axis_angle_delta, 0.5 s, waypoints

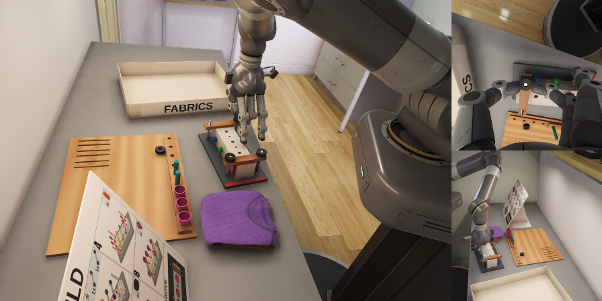R 445 -222 85, 1 0 -100, -61 79 -1, 18, tips 0 -23 159, 30 95 176, 0 18 161, -30 97 176. Camera 367 574 588, 10 -77 -62, -96 -23 14

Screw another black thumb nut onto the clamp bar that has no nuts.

position: 0.0 -0.1 -0.1; rotation: 0.00 0.02 1.00 24.7; gripper: 2.1; thumb: 0.0 -0.3 0.0; index: 0.0 0.0 0.0; middle: 0.0 0.2 0.0; ring: 0.0 0.0 0.0
